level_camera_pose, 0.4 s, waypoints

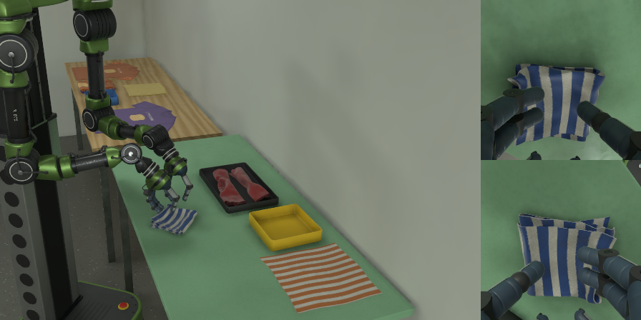R -235 935 1570, 20 98 8, -94 17 30, 32, tips 0 -25 145, 12 25 146, -12 24 146. L -200 935 1654, 10 98 -17, 90 -16 -40, 32, tips 0 24 145, 12 -24 146, -12 -24 146. Base. Camera 1014, 1 43 90, 100 -3 0
R441734643520598508406517530032t500500500i500500500m500500500 L450734664510598483590484460032t500500500i500500500m500500500 B500500500

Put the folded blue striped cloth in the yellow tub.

R455738639499599513408494538026t500503499i500498500m500497499 L463739657489599493591507459026t500498500i500503499m500503499
